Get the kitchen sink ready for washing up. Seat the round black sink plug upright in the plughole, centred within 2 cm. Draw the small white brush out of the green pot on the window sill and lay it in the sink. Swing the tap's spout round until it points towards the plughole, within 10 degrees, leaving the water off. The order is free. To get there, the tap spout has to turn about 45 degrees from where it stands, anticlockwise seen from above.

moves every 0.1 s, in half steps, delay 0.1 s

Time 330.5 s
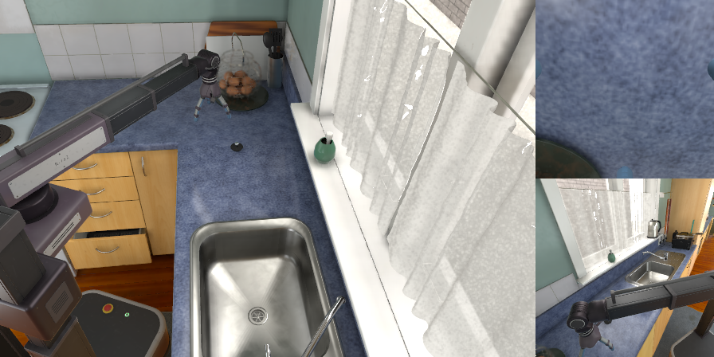C543 R450764634500600500404500529142t500418647i571541647m429541647e437703613

hold
R504500491501502498500t500506500i495497500m505497500
R512500479502508496500t500512500i490494500m510494500
R530500452503516490500t500511500i490494500m510494500
R547498425504528487500t500509499i491495499m509495499
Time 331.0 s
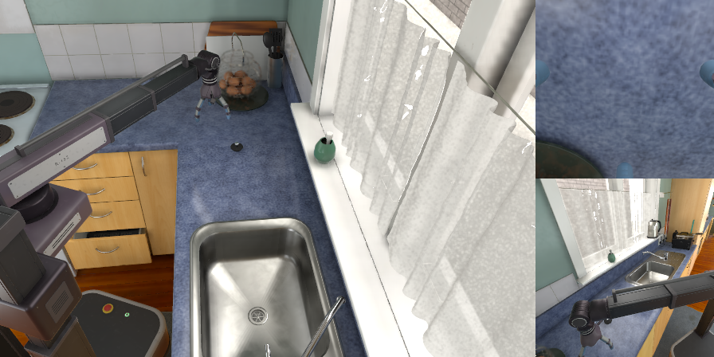C543 R452764632502600501405501532130t500427647i563536647m437536647e437703612

R560496402507534481500t500506500i491495500m509495500
R564496393509538480500t500505500i490495500m510495500
R565494391512538479500t500506500i490494500m510494500
R567492392511538481500t500507500i490494500m510494500
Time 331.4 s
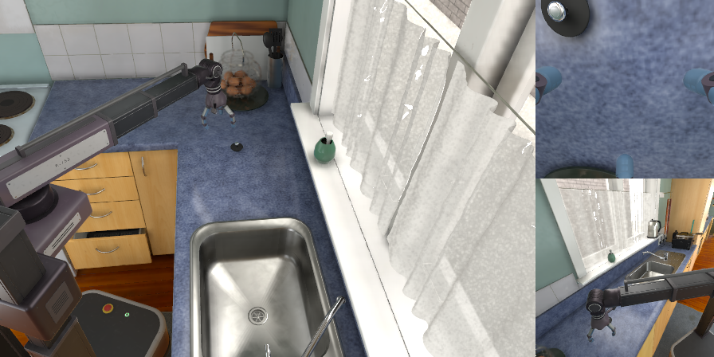C543 R461764618512599503413509549111t500434647i554531647m446531647e439703596

R567490392513538482500t500508500i490494500m510494500
R566490394513538482500t500508500i490494500m510494500
R564488393516538481500t500508500i490494500m510494500
R564486393516536481500t500508500i490494500m510494500
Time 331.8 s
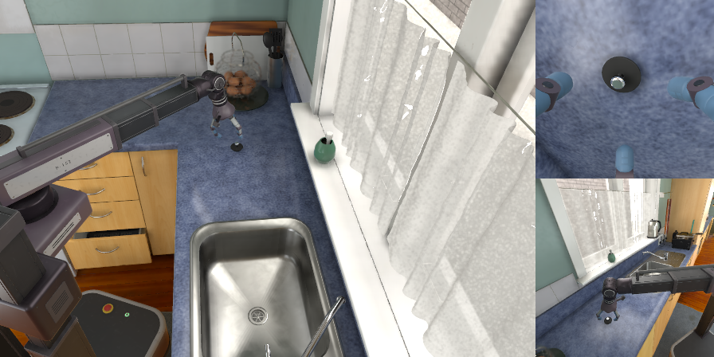C543 R475762596526596508431513571083t500445647i540523647m460523647e442702575

R565484391518536482500t500508500i489494500m511494500
R567484392518536482500t500510500i489494500m511494500
R567482392519536483500t500512500i495497500m505497500
R566480394519534483500t500512500i495497500m505497500
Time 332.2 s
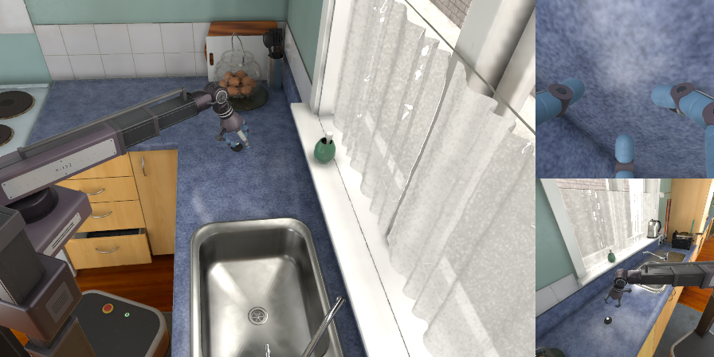C543 R488759576539592511451511586057t500456647i528516647m472516647e444703555

R564478393522534482500t500512500
R564478393524532483500t500503499i493496498m507496498
R564476393526532483500t500511496i483490493m517490493
R565476396525532485500t500504500i501500500m499500500
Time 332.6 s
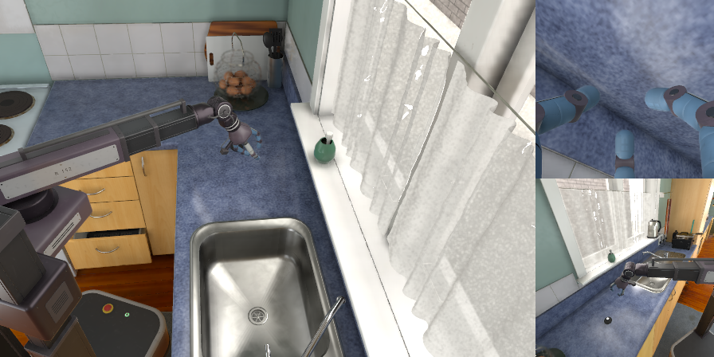C543 R498755559549586514468503595044t500467647i525514647m475514647e447703536

R565474396525532485500t500507499i495497498m505497498
R565472396527530484500t500499502i509505503m491505503
R566472394527530484500
R564470393529528485500
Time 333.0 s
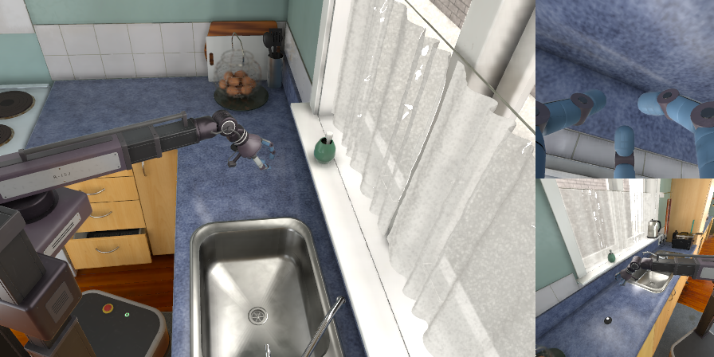C543 R512750537561577517489487599034t500473646i520512645m480512645e451703518

R565470396529528485500
R565468396531526486500
R556472411526522488500
R540480435520516492500
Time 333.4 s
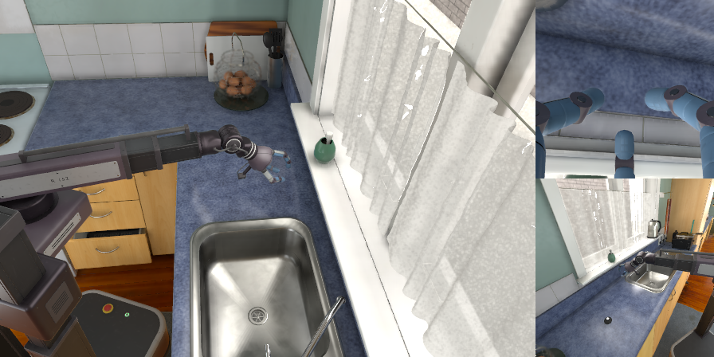C543 R523745520570569519503471596041t500472647i525514646m475514646e456703501

R522488464512510494500
hold
hold
hold
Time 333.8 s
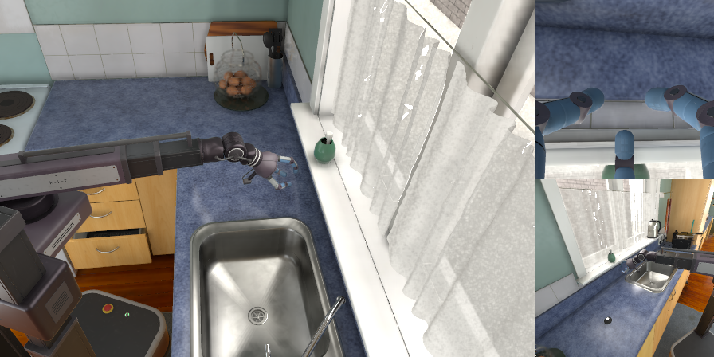C543 R528742511574564520508462592041t500472647i525514646m475514646e459703492

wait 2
R500498500
R500492500e500492500
R500480500e500480500
R500464500e500464500
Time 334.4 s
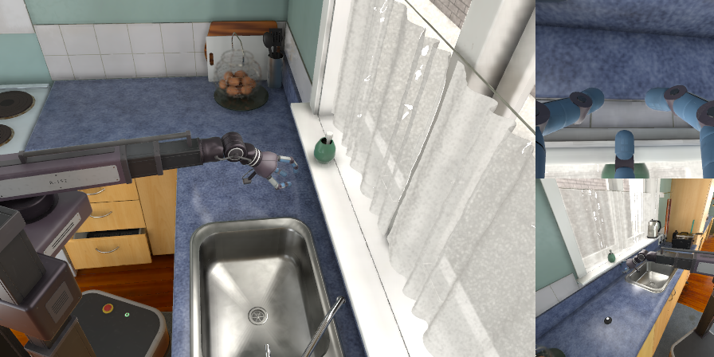C543 R528742511574564520508462592041t500472647i525514646m475514646e459702493

R500450500e498454499
R500438500e496448500
R500434500e494446499
R500436500e496448500
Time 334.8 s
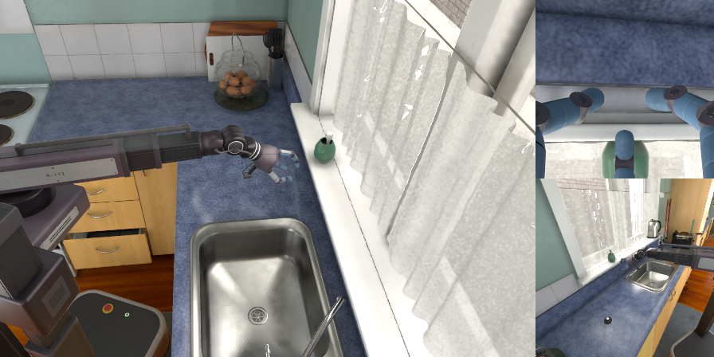C543 R528734511574564520508462592041t500472647i525514646m475514646e459695493

R500440500e498448499
R500440500e500448500
R500440500e498448499
R500442500e500448500
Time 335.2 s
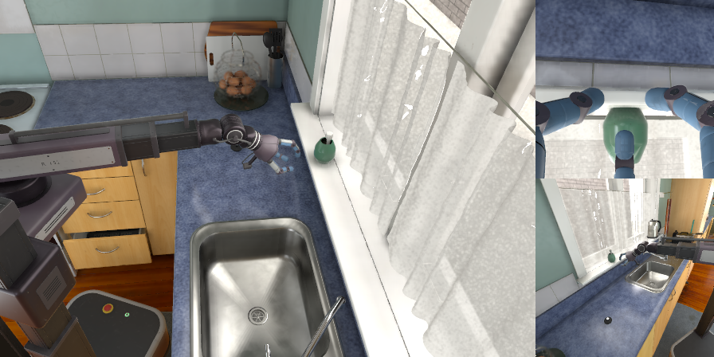C543 R529723511575563520508461592041t500472647i525514646m475514646e458685492

R499440502e499448502
R500442500e499448502
R500442500e500448500
R500444500e500448500
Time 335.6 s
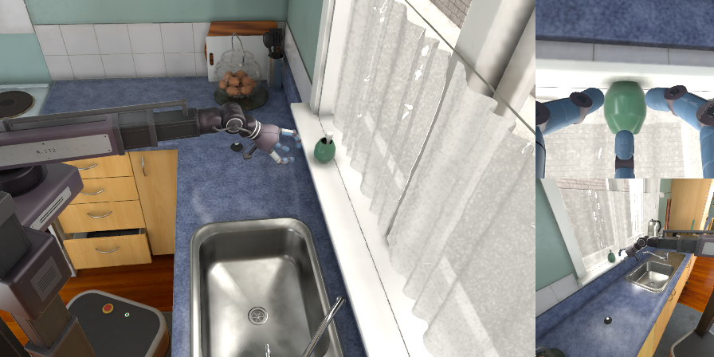C543 R528713511575563520508461592041t500472647i525514646m475514646e458675493

R500450500e504448502
R500462500e504456502
R500478500e504474502
hold
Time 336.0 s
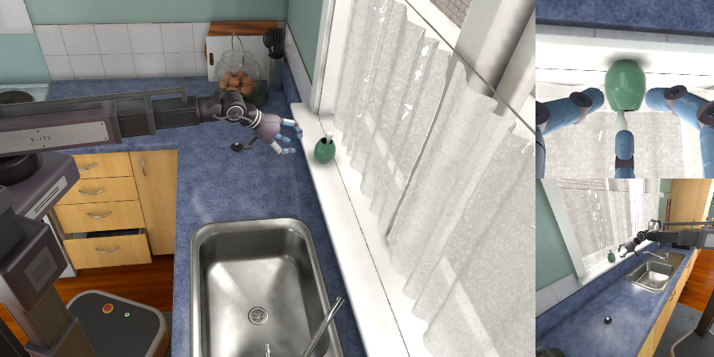C543 R528705511574564520508462592041t500472647i525514646m475514646e459665493

hold
hold
R513498504t500501500i499500500m501500500
R532496507501500498500t500505498i495497498m505497498
R565490513501500494500t500501500i499499500m501499500
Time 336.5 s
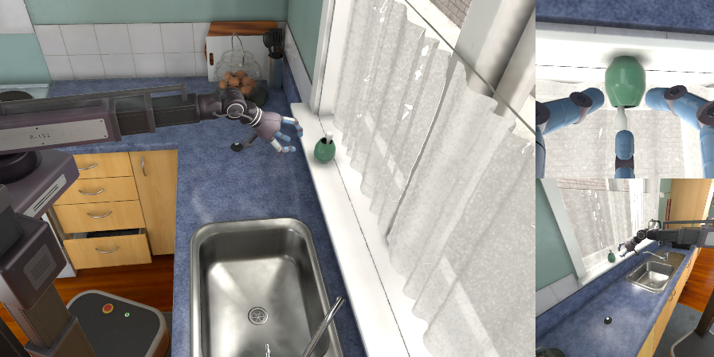C543 R529703511574564520508462592041t500472647i525514646m475514646e459664493

R589486518502500492500t500504499i496498499m504498499
R601484521503500490500t500499501i501501501m499501501
R599486521503500493500
R586490519503500495500t500498501i502501501
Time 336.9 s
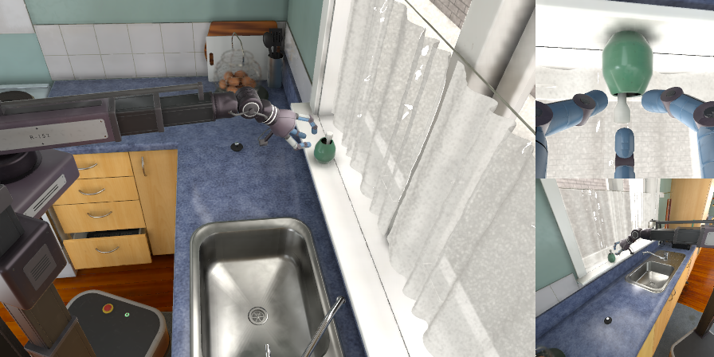C543 R543701514577561521507460592034t500475646i522512646m478512646e472664495

R572494517
R549496513
R530498508
R512498503
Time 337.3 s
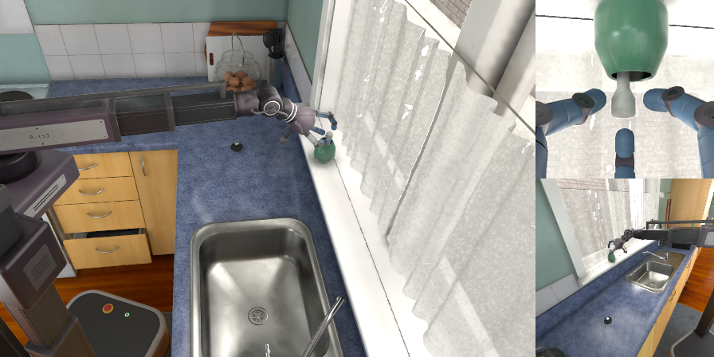C543 R556700517578559521506459591037t500473647i523513646m477513646e485664498

hold
hold
Rt500503500i498499500m502499500
Rt500505500i496498500m503498500
Rt500505500m504498500
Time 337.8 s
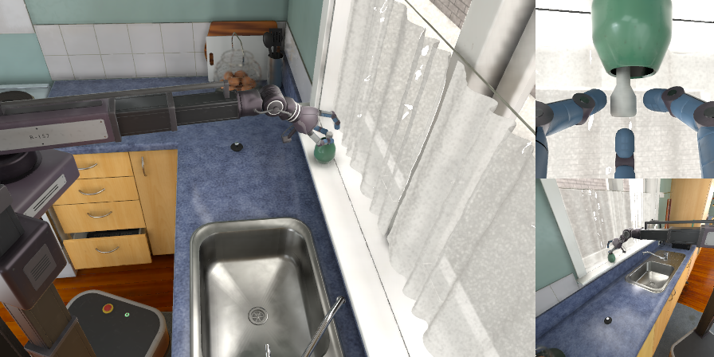C543 R558700518578558521506459591035t500475647i523513646m478513646e486664499

Rt500505500i496498500m504498500
Rt500505500i496498500m504498500
Ri496498500m504498500
Rt500502499i498498499m501499499
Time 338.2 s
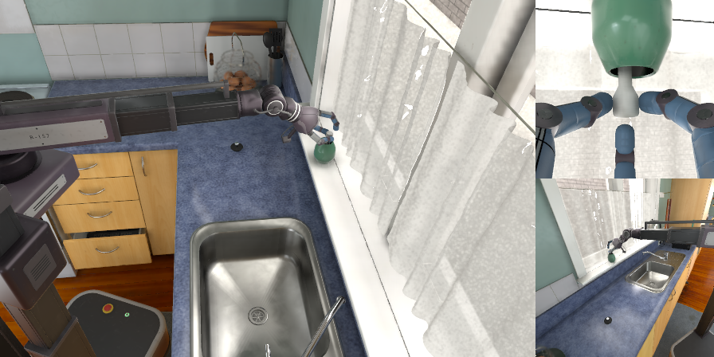C543 R558700518578558521506459591026t500480647i519511647m482511646e486664499

Rt500506497i492494496m507496497
Rt500511494i487491492m512493493
Rt500512494i485490492m513492493
Rt500513494i486489492
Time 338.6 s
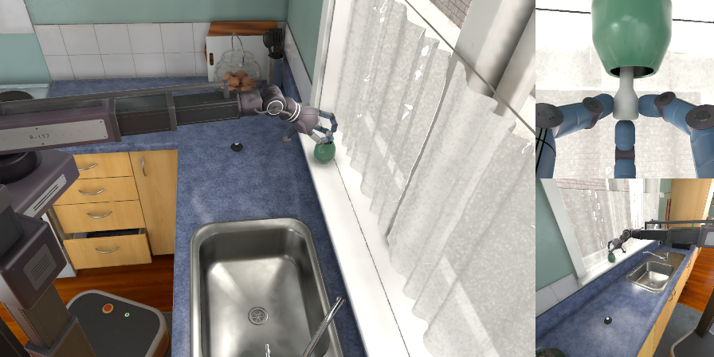C543 R558700518578558521506459591016t500482646i515511645m490506643e486664499

Ri487488493m507496497
Rt500508497i493490496m502499500
hold
Rm502499499
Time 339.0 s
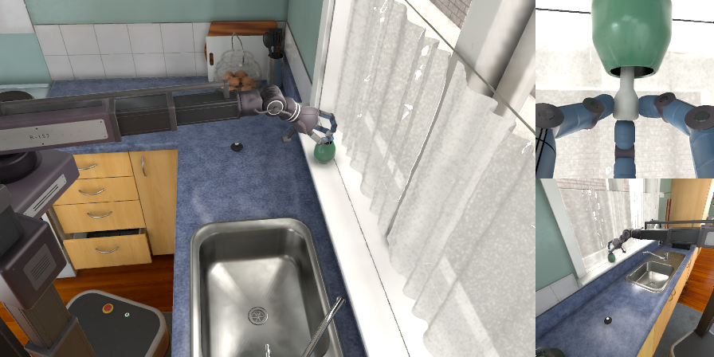C543 R558700518578558521506459591016t500482646i515511646m490506643e486664499

R497494501500500496500
R493486501502500492500
R485474504503500484500i493490496
R480462504506500478500i494490496m501500499
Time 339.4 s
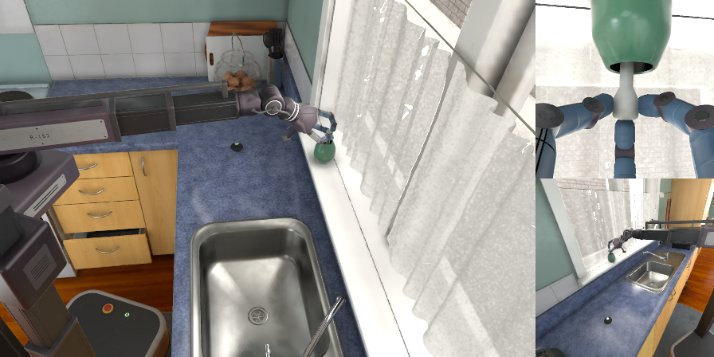C543 R558698518580556522504459591016t500482646i516511646m490506643e485664499

R474454503508500475500t500508497
R471450500508500473500
R467448495508500473500i493489495
R464448492507500472500
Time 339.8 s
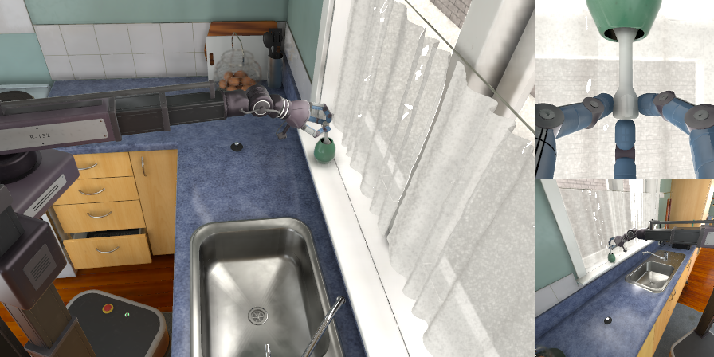C543 R553690518588542524498455589017t500482646i516510646m490506643e477664498

R452450488506500474500
R442456483506500478500t500509496m502498499
R424476475
R414500461502502501500
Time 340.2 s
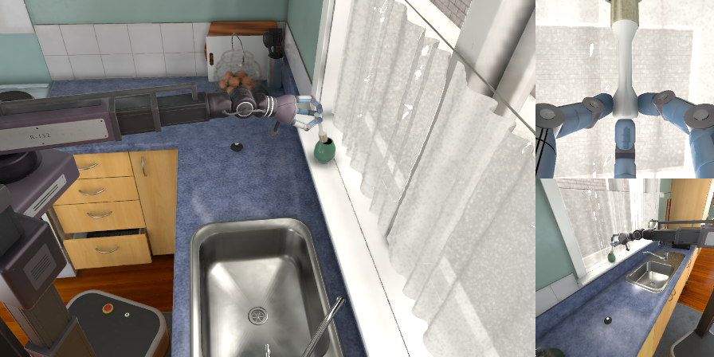C543 R544681516593528525491452587016t500482647i517510646m491506643e465664495

R418528439499504515500
R432546419498508523500
R446558403497510530500
R453562398497512534500t500510496i491489494m502499499
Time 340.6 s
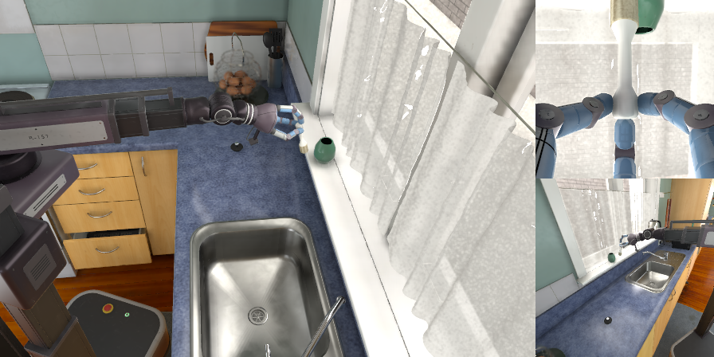C543 R530686504591536522498452588016t500482647i517510646m491505643e451664487

R457564395496512536500t500510495m503498498
R460564394496514536500
R461562392495516538500t500510496
R463562392494516537500t500510495i490488493
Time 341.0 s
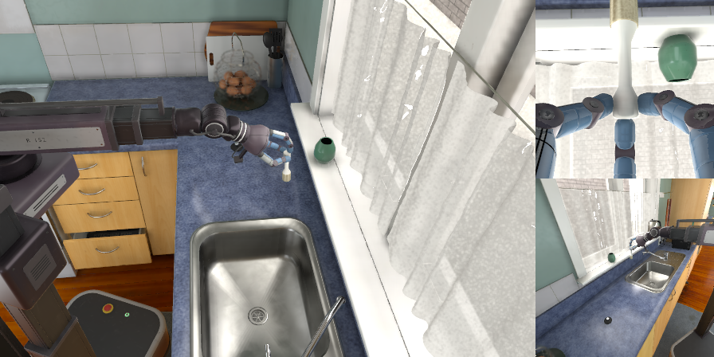C543 R522698485582555514515455588016t500482646i517510646m491505642e447664475

R465562397494516539500t500511495i489487493m504498498
R469562403494516541500
R475560417495514544500t500512495
R482558431494510546500
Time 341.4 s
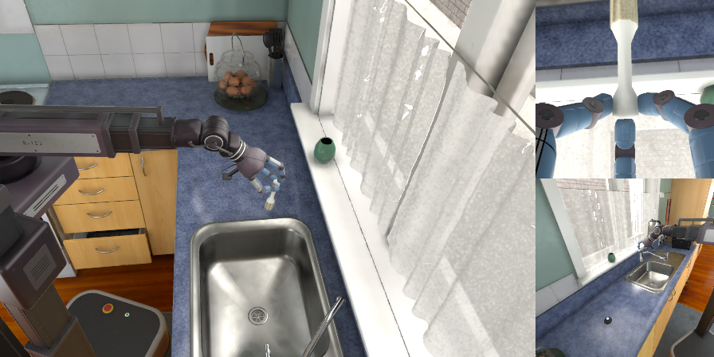C543 R515710466567574505534464587015t500482646i517510646m492505642e449664464

R491552449495508547500
R496548463495506547500
R501540479498504546500t500510495i490488493m502498499
R505534489498502546500
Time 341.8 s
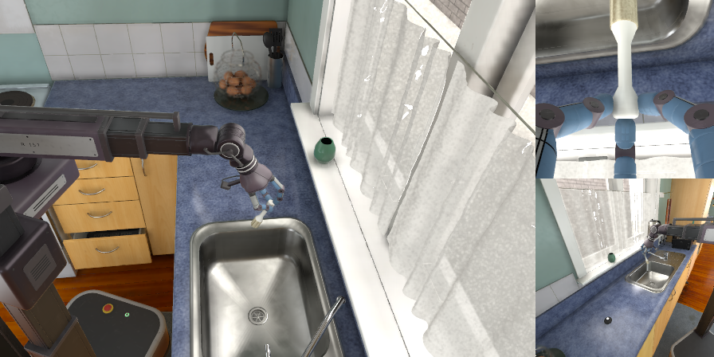C543 R513720457543590500546478586015t500482646i517510646m492505642e459664458

R509528495500502547500
R512522499500500547500
R513516500500500547500
R513508502500500547500t500512495i490487493m503498498
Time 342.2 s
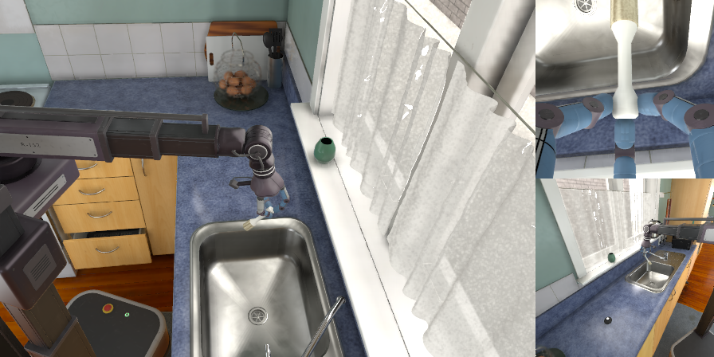C543 R513724456519598500551490585016t500482646i517510646m491505642e477664456

R511502501502500547500
R511494501501500545500
R509492500501500536500
R507492499500500524500
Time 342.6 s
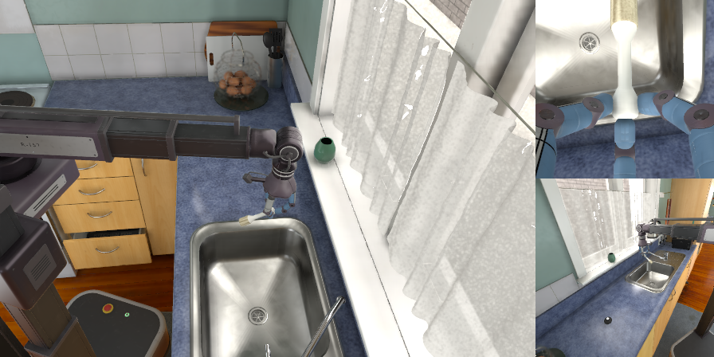C543 R515725456490600500552505586015t500482646i517509646m492505642e496664456

R502494501501500512500t500511495i490488493m502499499
hold
hold
R500500500
hold
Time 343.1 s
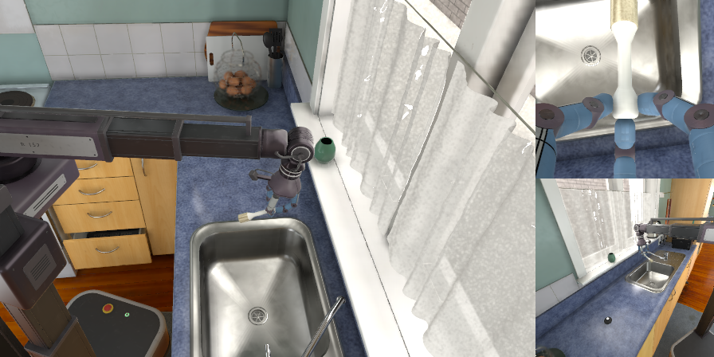C543 R515724456480598501551510586016t500482646i517510646m492505642e503664456

hold
R500504500
R500510500e502510501
R500518500e502520501
R500526500i491488493m501499499e502526501
R500534500e502534501
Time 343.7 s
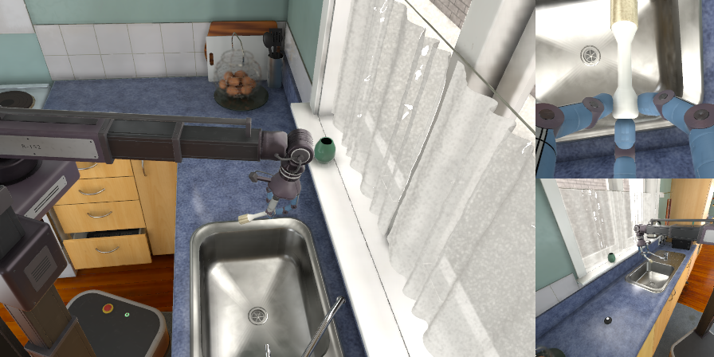C543 R515726456480598500551510586016t500482646i517510646m492505642e503665456

R500542500e502542501
R500548500t500512494i490487493m502498499e502548501
R500556500t500513494i489486493m503498499e500550500
R500562500i488486492m504497498e497552501
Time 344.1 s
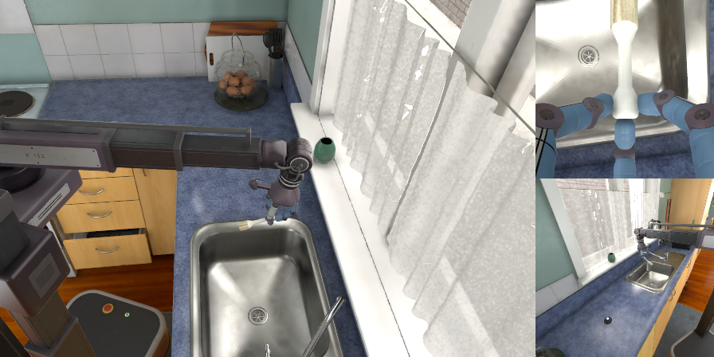C543 R515734456480598500551510586016t500482646i517510646m491505642e503672456

R500564500t500513494e497552501
R500566500t500512494e497552501
R500564500i489486492m503498498e500552500
R500564500e500552500
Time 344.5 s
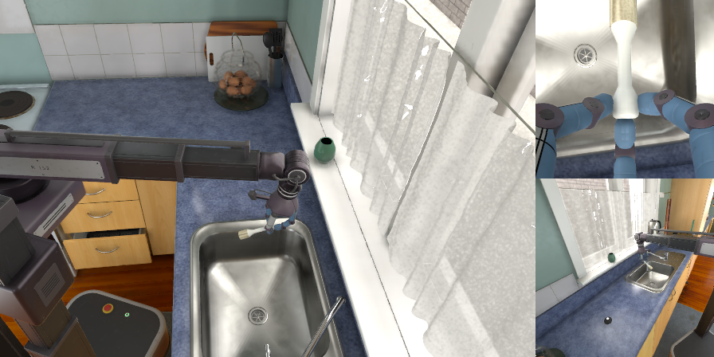C543 R515744456481598500551510586015t500482646i517509646m492505642e502682456

R500562500e502552501
R500566500m502498499e500552500
R500566500e500552500
R500566500e500552500
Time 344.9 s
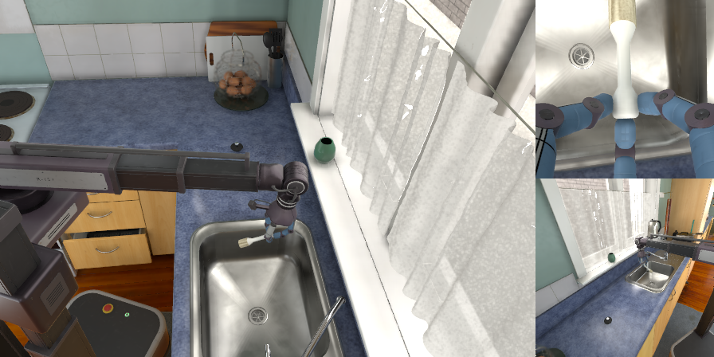C543 R515754456481598500551510586015t500482646i517509646m492505642e502692456

R500566500e502552501
R500566500e502552501
R500566500e502552501
R500564500e502552501
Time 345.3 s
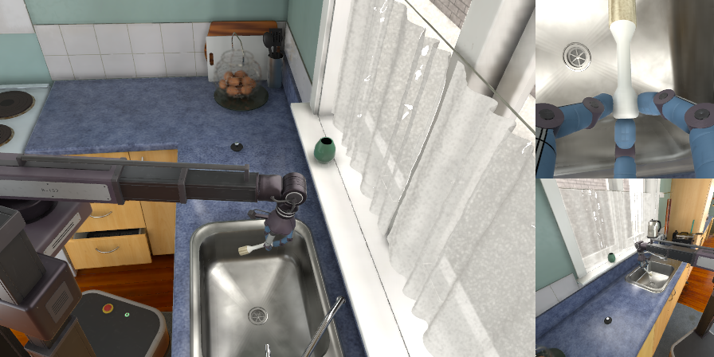C543 R515764456481598500551510586015t500482646i517509646m492505642e502702456

R500564500e502552501
R500564500e502552501
R499566502e500552500
R499566502e500552500
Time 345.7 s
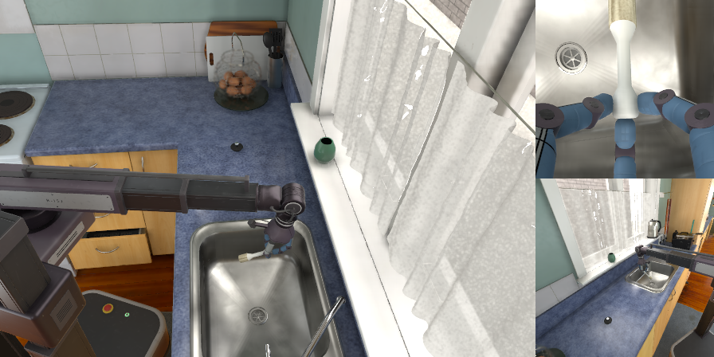C543 R515774456481598500551510586015t500482646i517509646m492505642e502712456

R500566500e500552500
R500566500e502552501
R500566500e502552501
R500564500e502552501
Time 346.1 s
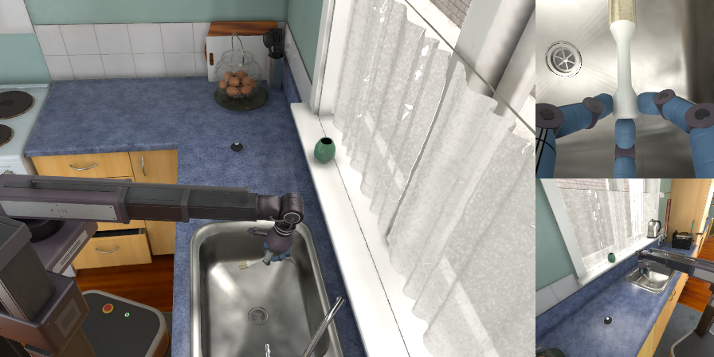C543 R515784456481598500551510586015t500482646i517509646m492505642e502722456

R500564500e502552501
R500566500e502552501
R500564500e502552501
R500564500e502552501
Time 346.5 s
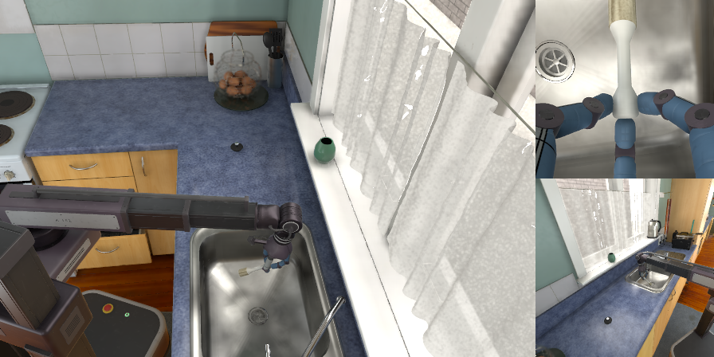C543 R515793456481598500551510586015t500482646i517509646m492505642e502732456

R500564500t501512495i489487493m501498500e502552501
R500564500e502552501
R500564500e500552500
R500564500e502552501
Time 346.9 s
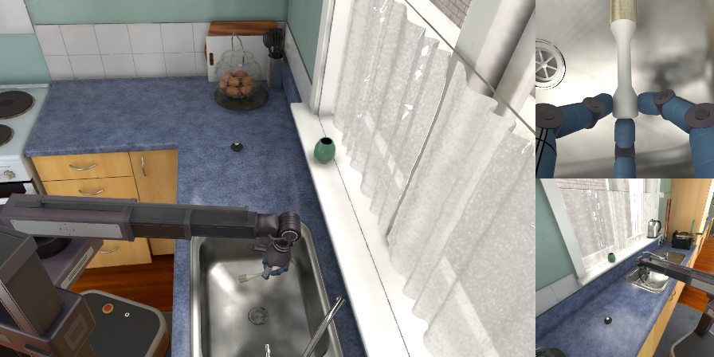C543 R515804456481598500551510586016t500482647i517509646m492505643e502742456

R500564500t501511495i490488493m500499499e502552501
R500562500t501510495i491489494m499499499e502552501
R500556500t501509496i491490495m498500500e504552500
R500548500m499500500e506548501
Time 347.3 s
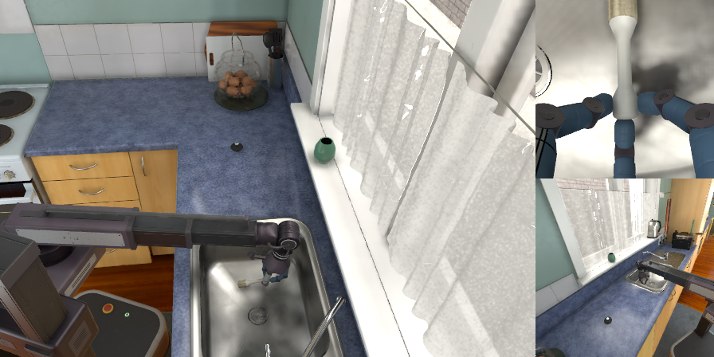C543 R515814456480598500551510586016t500482646i517509646m491505642e502752456

R500536500t501512494i487488492m505498498e504538500
R500524500t501513494e502524501
R500512500t501512494e502514501
Rt501510495i490488493m501500500
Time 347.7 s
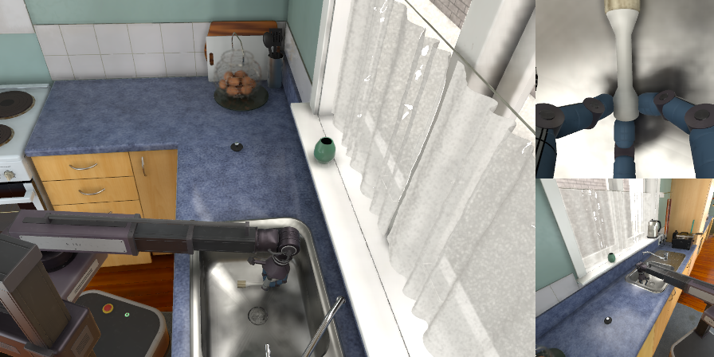C543 R515820456479598500551510586014t500483646i517510646m493504642e503760456

hold
Rt501510496m500501500
hold
hold
R500500500500500500500t501507497i493492496m500500499
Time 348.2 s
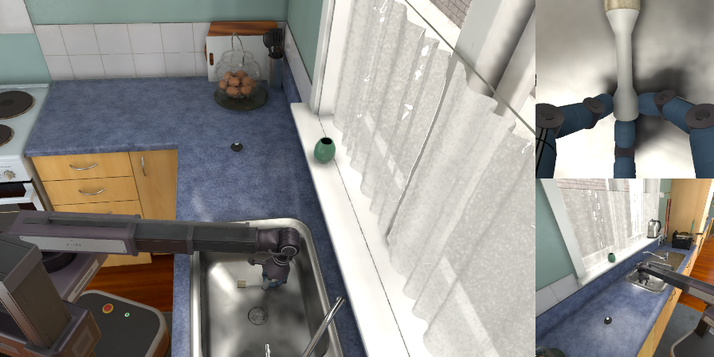C543 R515821456479598500551510586015t500482646i517510646m492504642e503760456

Rt500502499i498498499m500499500
Rt500499500i501500500m499500500
Rt500498500i501500500m499501501
Rt500498500i502500500m498502501
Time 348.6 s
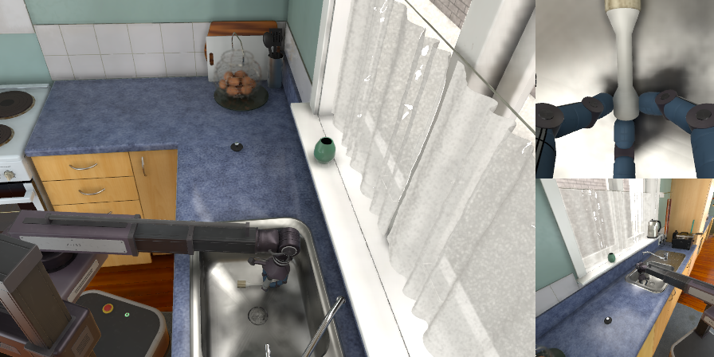C543 R515821456479598500551510586017t500481647i518511647m491504642e503760456

Rt500498500i502501500m497502501
Rt500495500i504502500m493504502
Rt500496500m491505503
Ri501501500m492505503
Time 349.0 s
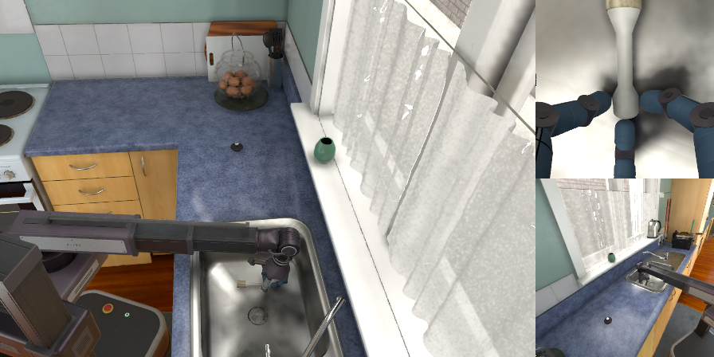C543 R515821456479598500551510586023t500478647i520512647m488507643e503760456

Rm494504502
Rm496502501
Rm495503501
Rm495503502
Rm494503502
hold
Rm493503503
R500500500m493504503
R500492500m492504503e500492500
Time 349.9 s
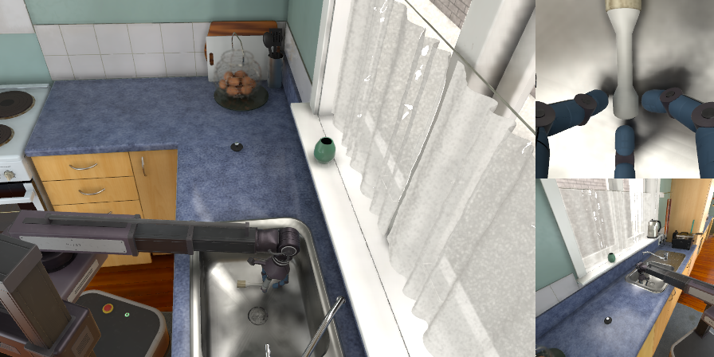C543 R515821456479598500551510586032t500475647i521513647m481511645e503760456

R500480500e500480500
R502464501m492504503e502464501
R500448500m500501500e504454502
R500436500m503498499e506448501
